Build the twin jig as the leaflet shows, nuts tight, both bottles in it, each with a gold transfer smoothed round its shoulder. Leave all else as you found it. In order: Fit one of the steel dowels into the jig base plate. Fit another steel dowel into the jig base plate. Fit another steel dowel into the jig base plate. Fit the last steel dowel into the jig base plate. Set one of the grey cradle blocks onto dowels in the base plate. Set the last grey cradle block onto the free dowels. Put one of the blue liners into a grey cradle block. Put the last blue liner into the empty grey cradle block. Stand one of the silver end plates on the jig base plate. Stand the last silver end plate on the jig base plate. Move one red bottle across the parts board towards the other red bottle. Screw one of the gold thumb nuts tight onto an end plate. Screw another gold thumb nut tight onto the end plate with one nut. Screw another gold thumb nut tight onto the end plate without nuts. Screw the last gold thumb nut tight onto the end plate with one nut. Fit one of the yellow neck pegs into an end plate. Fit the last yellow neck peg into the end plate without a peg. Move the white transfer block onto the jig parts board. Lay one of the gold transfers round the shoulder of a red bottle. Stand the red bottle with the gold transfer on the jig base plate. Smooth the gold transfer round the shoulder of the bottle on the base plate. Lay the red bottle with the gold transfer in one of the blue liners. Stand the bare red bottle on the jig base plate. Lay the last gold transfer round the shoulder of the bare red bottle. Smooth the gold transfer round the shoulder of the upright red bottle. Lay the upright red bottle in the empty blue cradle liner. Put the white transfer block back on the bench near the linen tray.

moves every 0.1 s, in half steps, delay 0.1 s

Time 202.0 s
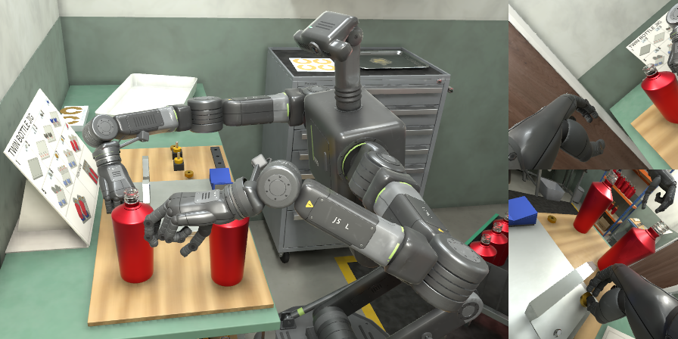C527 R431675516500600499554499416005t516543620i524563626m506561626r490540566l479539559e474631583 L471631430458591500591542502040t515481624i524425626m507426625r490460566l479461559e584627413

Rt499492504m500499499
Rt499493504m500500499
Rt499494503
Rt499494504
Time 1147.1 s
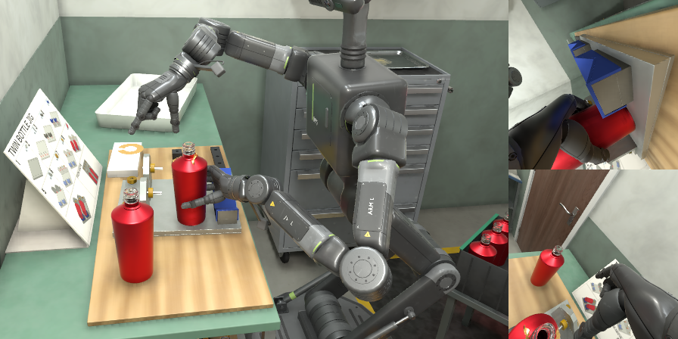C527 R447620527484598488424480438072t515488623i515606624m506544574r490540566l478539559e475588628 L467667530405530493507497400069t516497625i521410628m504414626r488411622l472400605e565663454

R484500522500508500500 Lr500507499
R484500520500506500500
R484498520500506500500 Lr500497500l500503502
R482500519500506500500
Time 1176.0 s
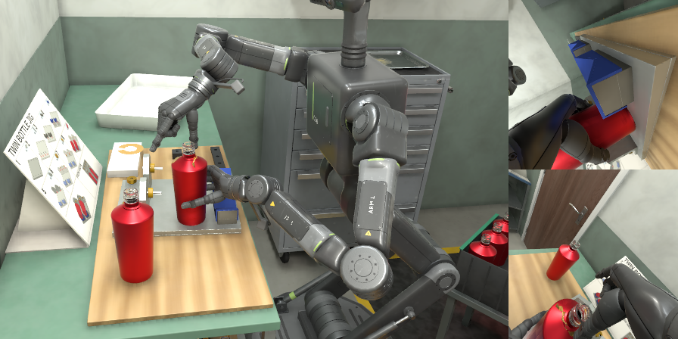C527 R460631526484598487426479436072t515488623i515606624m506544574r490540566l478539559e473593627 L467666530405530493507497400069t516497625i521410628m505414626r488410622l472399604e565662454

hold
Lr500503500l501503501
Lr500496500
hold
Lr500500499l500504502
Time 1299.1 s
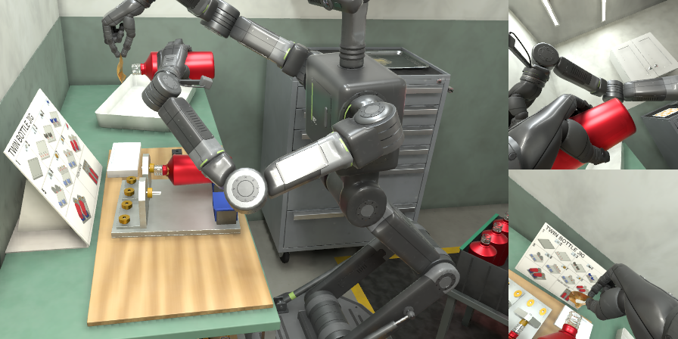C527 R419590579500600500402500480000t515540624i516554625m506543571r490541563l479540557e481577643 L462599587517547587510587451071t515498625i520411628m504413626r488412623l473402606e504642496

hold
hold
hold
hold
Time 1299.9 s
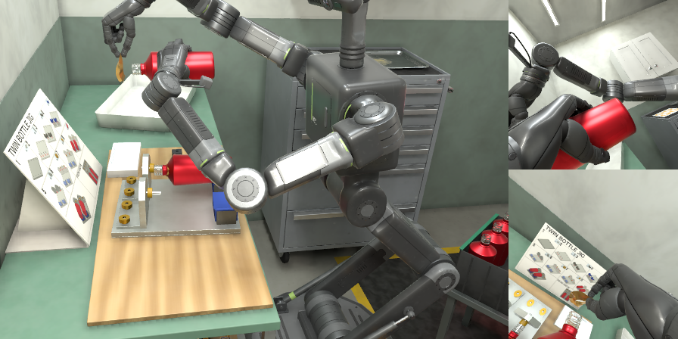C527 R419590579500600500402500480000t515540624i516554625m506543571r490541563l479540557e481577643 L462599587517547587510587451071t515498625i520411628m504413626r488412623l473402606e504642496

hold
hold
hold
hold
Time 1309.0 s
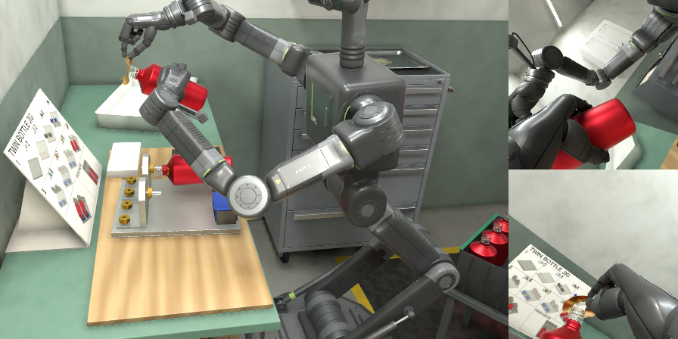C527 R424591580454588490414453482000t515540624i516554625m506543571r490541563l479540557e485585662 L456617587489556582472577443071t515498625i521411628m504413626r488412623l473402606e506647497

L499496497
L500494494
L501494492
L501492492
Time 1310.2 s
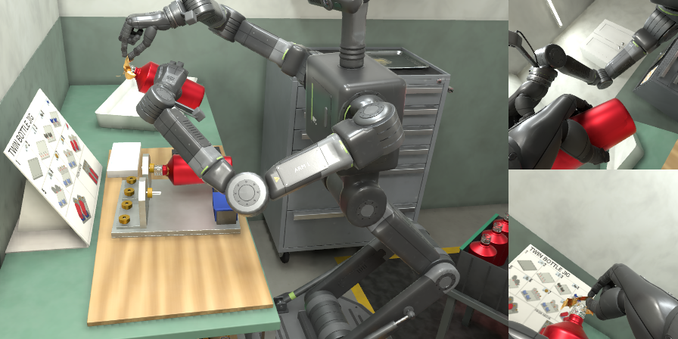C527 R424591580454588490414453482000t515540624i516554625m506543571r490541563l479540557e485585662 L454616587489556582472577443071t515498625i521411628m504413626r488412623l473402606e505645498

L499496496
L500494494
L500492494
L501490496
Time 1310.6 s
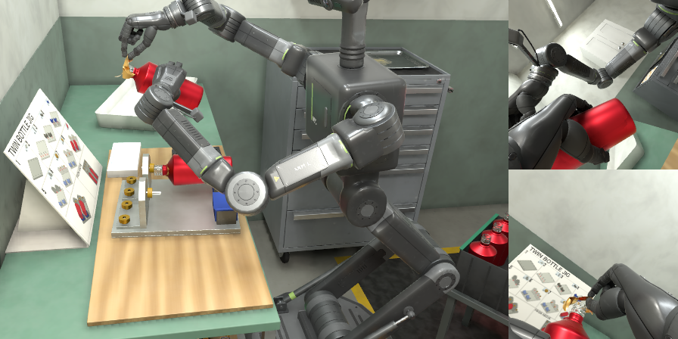C527 R424591580454588490414453482000t515540624i516554625m506543571r490541563l479540557e485585662 L453616586489556582472577443071t515498625i521411628m504413626r488412623l473402606e505645498

hold
hold
hold
hold
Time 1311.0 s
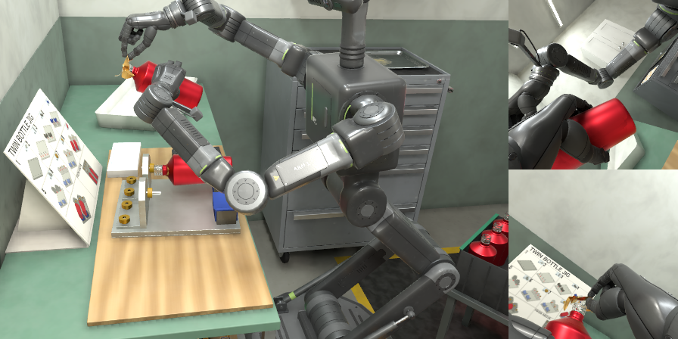C527 R424591580454588490414453482000t515540624i516554625m506543571r490541563l479540557e485585662 L453615586489556582472577443071t515498625i521411628m504413626r488412623l473402606e505644498

hold
L502494501
L503494503
L502492505
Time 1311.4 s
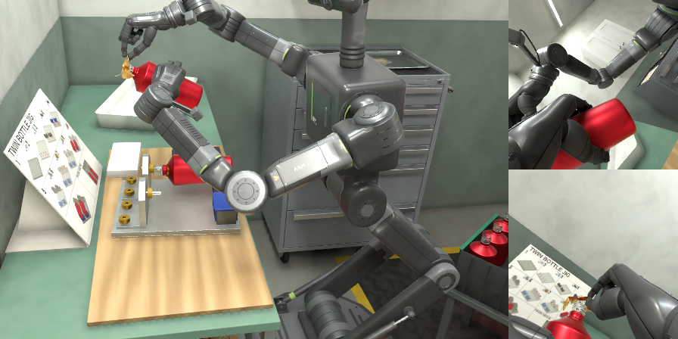C527 R424591580454588490414453482000t515540624i516554625m506543571r490541563l479540557e485585662 L453615587489556582472577443071t515498625i521411628m504413626r488412623l473402606e505644499

L502492505
hold
hold
hold
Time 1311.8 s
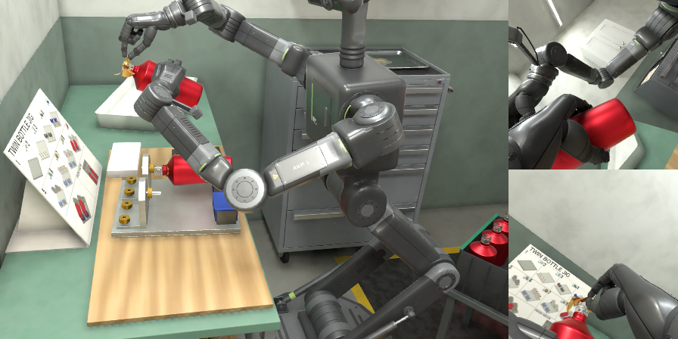C527 R424591580454588490414453482000t515540624i516554625m506543571r490541563l479540557e485585662 L452615588489556582472577443071t515498625i521411628m504413626r488412623l473402606e504644499

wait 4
L507498498
L509500499
L511500500
L511500498
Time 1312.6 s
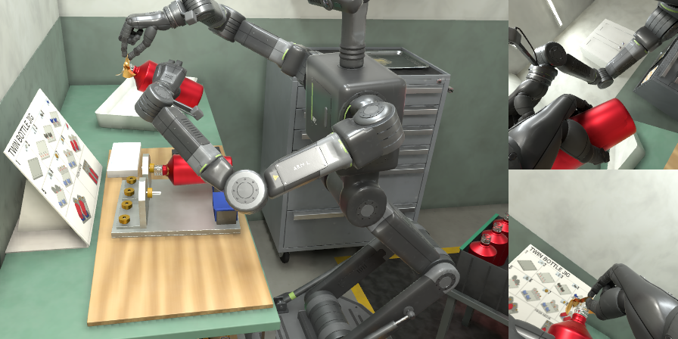C527 R424591580454588490414453482000t515540624i516554625m506543571r490541563l479540557e485585662 L453615588489556582472577443071t515498625i521411628m504413626r488412623l473402606e505645499

L510500497
L509500499
hold
hold
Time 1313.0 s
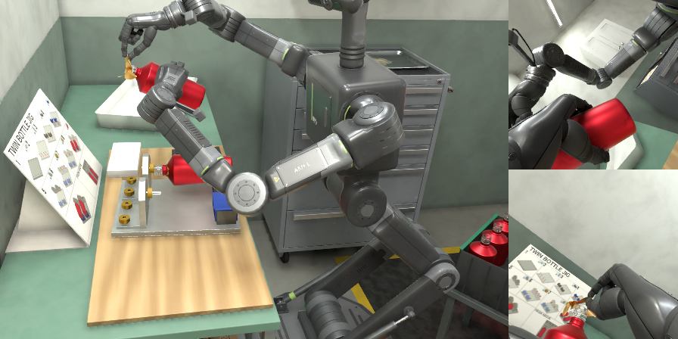C527 R424591580454588490414453482000t515540624i516554625m506543571r490541563l479540557e485585662 L455616588489556582472577443071t515498625i521411628m504413626r488412623l473402606e505646499

hold
hold
hold
hold
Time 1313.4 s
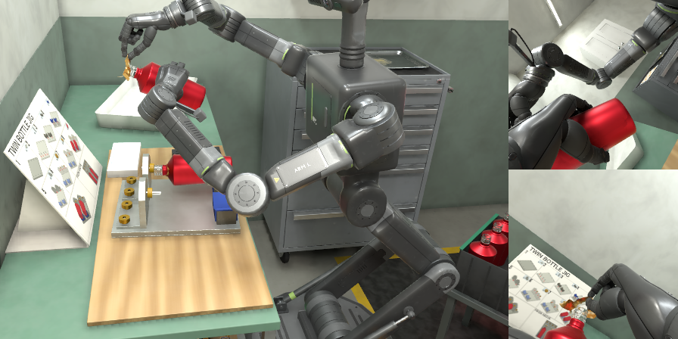C527 R424591580454588490414453482000t515540624i516554625m506543571r490541563l479540557e485585662 L455616588489556582472577443071t515498625i521411628m504413626r488412623l473402606e505646499

hold
hold
Li501519500r501505499l499501501
hold
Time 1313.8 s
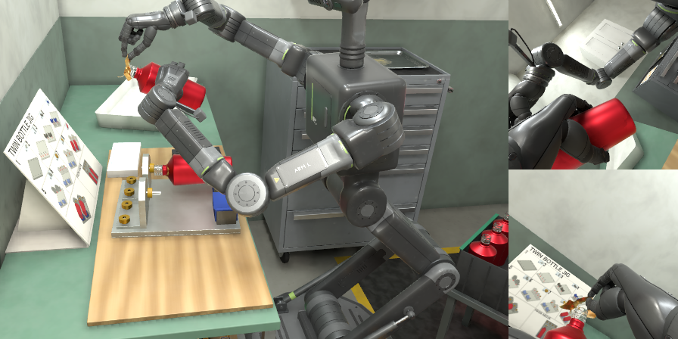C527 R424591580454588490414453482000t515540624i516554625m506543571r490541563l479540557e485585662 L455616588489556582472577443071t515498625i521411628m504413626r488412623l473402606e505646499

L505496498r501503499
L508500496r500501500l500502501
L510502497
L511502498
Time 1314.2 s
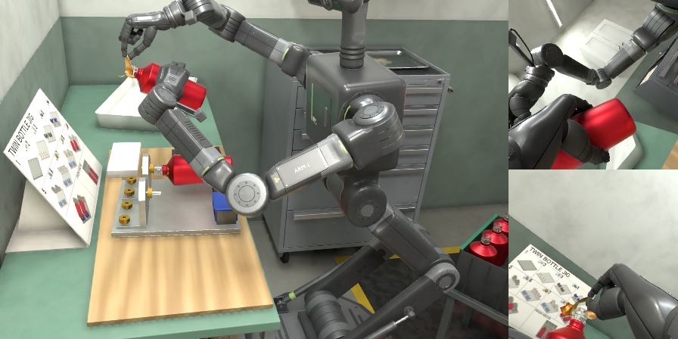C527 R424591580454588490414453482000t515540624i516554625m506543571r490541563l479540557e485585662 L455617588489556582472577443071t515498625i522411628m505413626r488411622l473402606e506647498

L511500500r500505500
L509500499
L510500497
L510500497
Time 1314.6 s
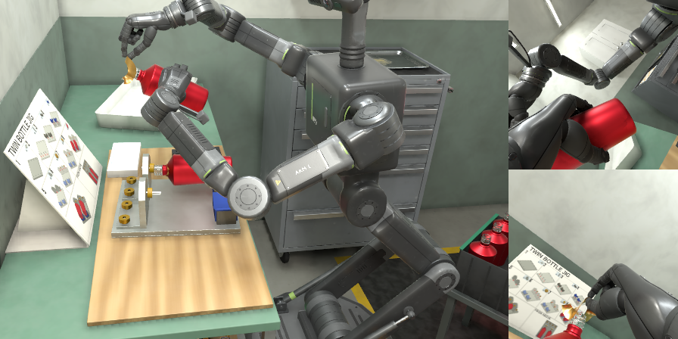C527 R424591580454588490414453482000t515540624i516554625m506543571r490541563l479540557e485585662 L457618588489556582472577443071t514498625i522411628m505413626r488412622l473402606e507648498

L509500499
Rt500499501i500501501m500500503r500499503l500499502 Lt498445490i499519501r500504500
L503496497
Ri500501500r500500502
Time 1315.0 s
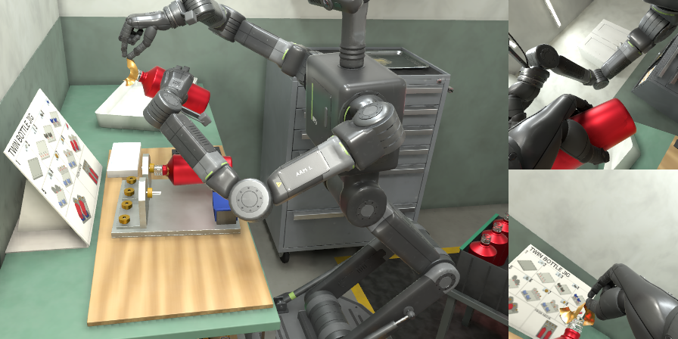C527 R424591580454588490414453482000t515539624i516555626m506543573r490540565l479539558e485585662 L458619589489556582472577443071t515498625i521411628m504413626r488412622l473402606e507649498

Rr500500501
hold
hold
hold
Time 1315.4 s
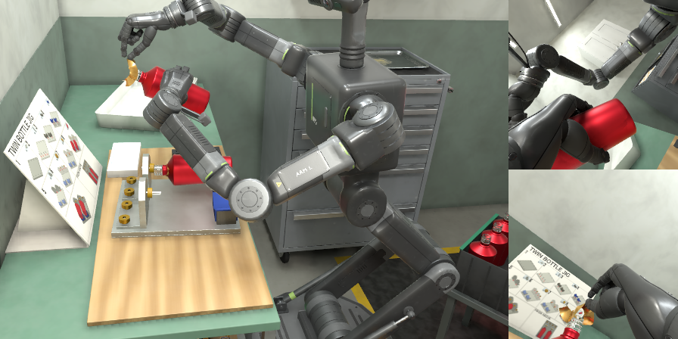C527 R424591580454588490414453482000t515539625i516555626m506543574r490540566l478539559e485585662 L457619588489556582472577443072t514499625i521410628m504413626r488412622l473402606e507649498

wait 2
R505492498t500497500i499503500 Lt499445489i499521500r501503500l499501501
R507488498t500493500i499507500
R509486499
R509488499
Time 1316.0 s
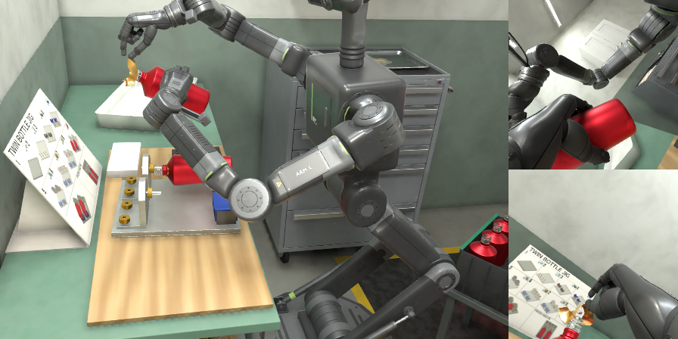C527 R424590580454588490414453482002t515534625i516560625m506543574r490540566l478539559e485584662 L457619588489556582472577443071t515499625i521411628m504413626r488412622l473402606e507649498

R511490500
R511490500 Li500519500r500504500l500502501
R511490500
R511492500
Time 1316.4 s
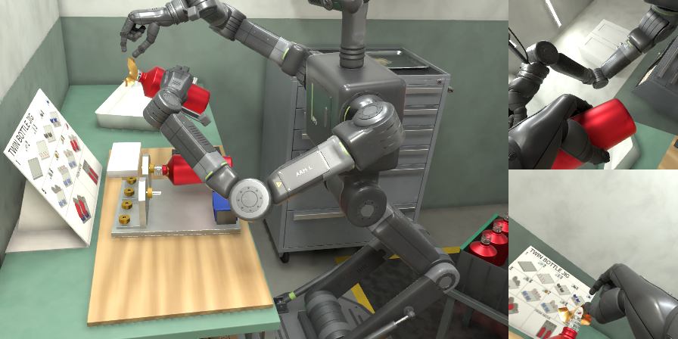C527 R426588580454588490414453482006t515532625i516562626m506543574r490540566l478539559e486584662 L457619588489556582472577443071t515498625i521411628m504413626r488412622l473402606e507649498

R509494499
R506496500
hold
hold
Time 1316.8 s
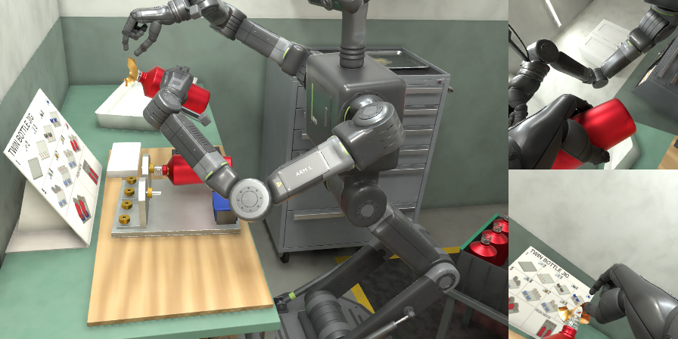C527 R427587581454588490414453482006t515532625i516562626m506543574r490540566l478539559e486584663 L457619588489556582472577443071t515498625i521411628m504413626r488412622l473402606e507649498

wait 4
R501498498501500496500
R501498498503500492500
R499498497502500490500 Lt500445489
R496498499502500488500
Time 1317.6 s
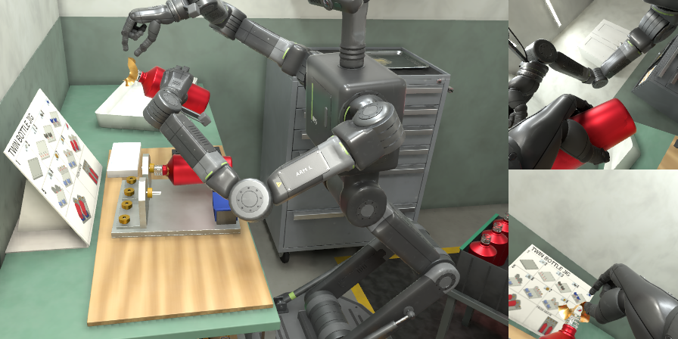C527 R426588581458591491411457481006t515532625i516562626m506543574r490540566l478539559e485583662 L457619588489556582472577443071t515498625i521411628m504413626r488412622l473402606e507649498

R496500501504500484500
R496500499504500482500
R494500498505500481500
R494500500505500481500
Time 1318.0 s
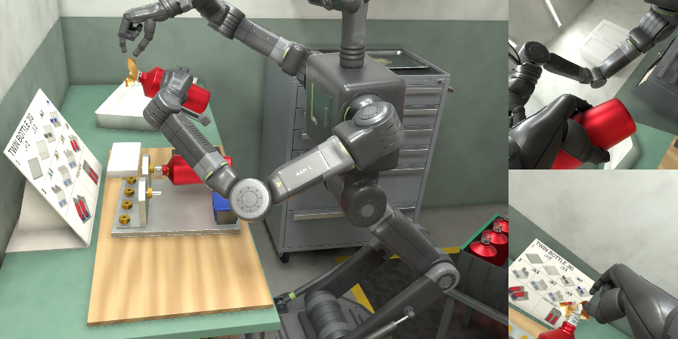C527 R425589581470595494407470480006t515532625i516562626m506543574r490540566l478539559e484581658 L457619588489556582472577443071t515498625i521411628m504413626r488412622l473402606e507649498

R494500500504500482500
R496500501504500484500
R498500499503500486500
R498500499502500490500
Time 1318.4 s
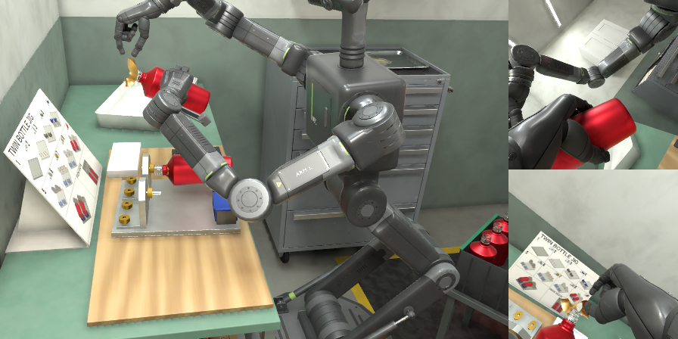C527 R424589582483598497404482480006t515532625i516562626m506543574r490540566l478539559e483580654 L457619588489556582472577443071t515498625i521411628m504413626r488412622l473402606e507649498

R499500497500500494500
R501502498501500496500
R501506498
R501508498501500498500
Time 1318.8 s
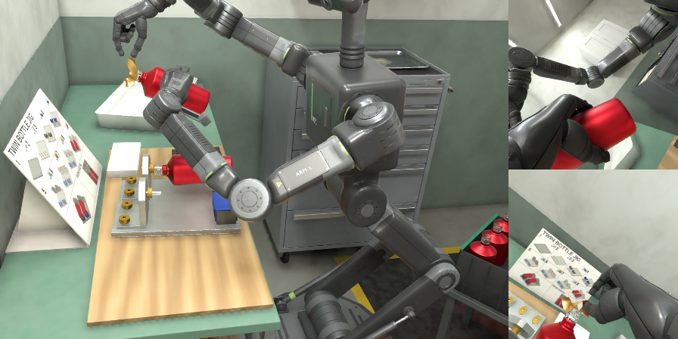C527 R423590581486599497403486479006t515532625i516562626m506543574r490540566l478539559e483580653 L457619588489556582472577443071t515498625i521411628m504413626r488412622l473402606e507649498

R503508499
R503508499
R501508498e501500503
R501508496
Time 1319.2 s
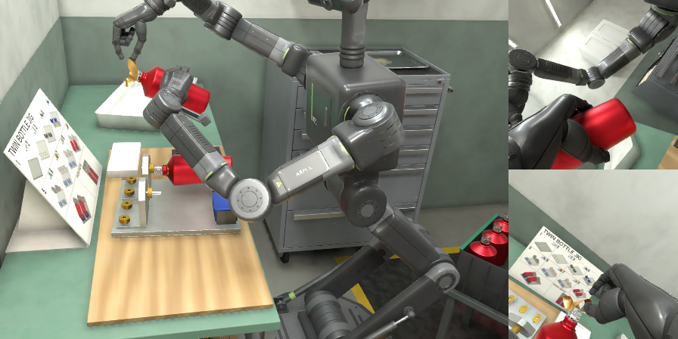C527 R423593581487599497403487479006t515532625i516562626m506543574r490540566l478539559e482581654 L457619588489556582472577443071t515498625i521411628m504413626r488412622l473402606e507649498

hold
R503500499
hold
hold
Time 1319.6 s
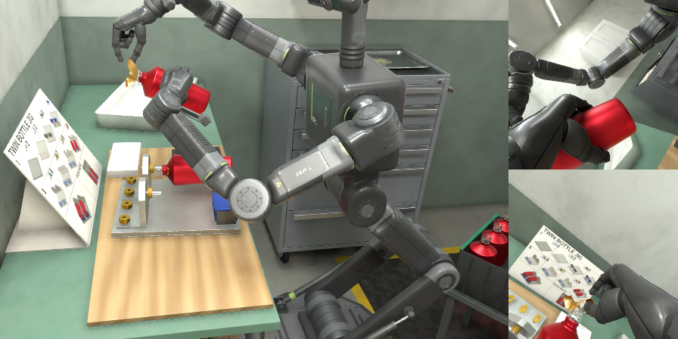C527 R422594582487599497403487479006t515532625i516562626m506543574r490540566l478539559e483581654 L457619588489556582472577443071t515498625i521411628m504413626r488412622l473402606e507649498

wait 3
R505496498
R505498498t500506500i500495500
hold
Ri500494500
Rt501505499i501496499m500500499r500500499
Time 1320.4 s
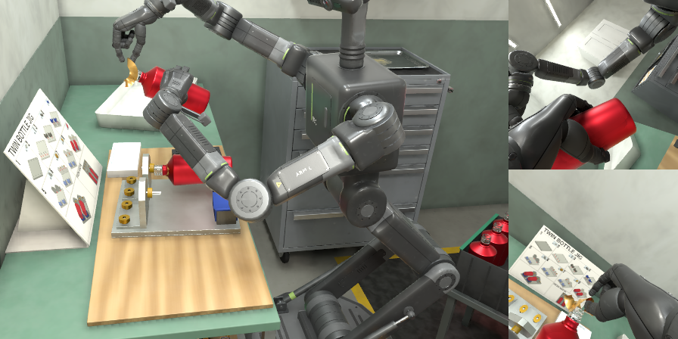C527 R423594581487599497403486479000t515537625i516558626m506543574r490540566l478539559e483581654 L457619588489556582472577443071t515498625i521411628m504413626r488412622l473402606e507649498

Rt500501500i500498500m499500500r499500500
Rm499500500r499500500
Rm500500501r500500501
hold
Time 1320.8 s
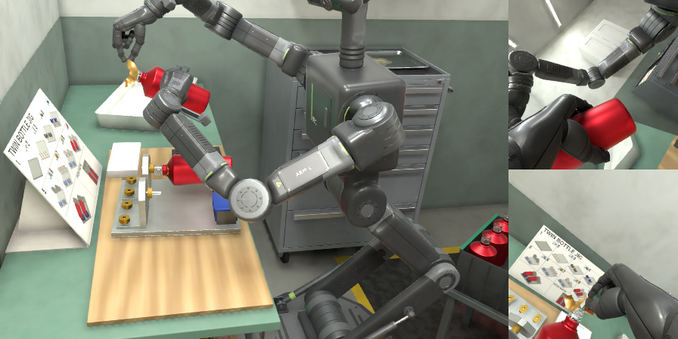C527 R423594581487599497403487479000t515538625i516555626m506543574r490540566l478539559e483581654 L457619588489556582472577443071t515498625i521411628m504413626r488412622l473402606e507649498

hold
hold
hold
hold
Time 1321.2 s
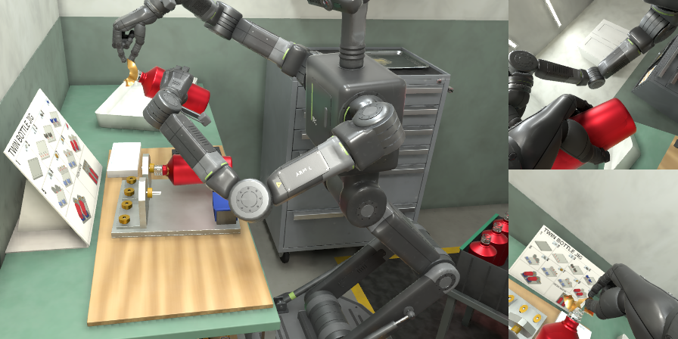C527 R423594581487599497403487479000t515538625i516555626m506543575r490540566l478539559e483581654 L457619588489556582472577443071t515498625i521411628m504413626r488412622l473402606e507649498

hold
hold
hold
hold
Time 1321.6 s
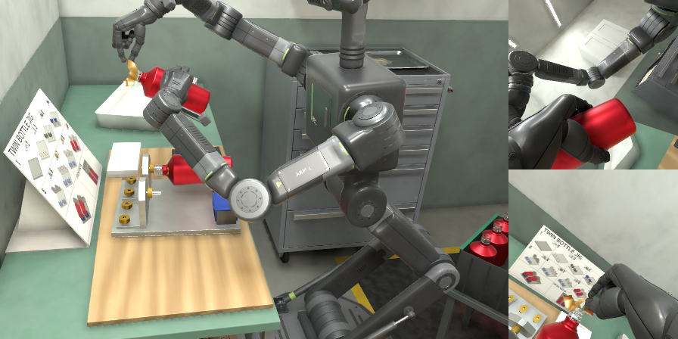C527 R423594581487599497403487479000t515538625i516555626m506543575r490540566l478539559e483581654 L457619588489556582472577443071t515498625i521411628m504413626r488412622l473402606e507649498

hold
hold
hold
hold
